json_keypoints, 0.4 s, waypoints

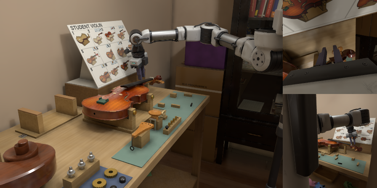R 834 -182 98, -4 -26 -97, -12 -96 26, 22. Base. Camera 342 1081 464, 34 -88 -33, -93 -36 0
{"arm": {"points": [838.6, -151.2, 214.0, 836.9, -162.0, 92.6, 831.7, -202.1, 103.5]}, "base": [0.0, 0.0, 0.000]}

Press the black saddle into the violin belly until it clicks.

{"arm": {"points": [838.8, -151.7, 214.0, 836.7, -165.1, 93.5, 832.3, -198.6, 102.4]}, "base": [-0.3, -0.6, 0.000]}
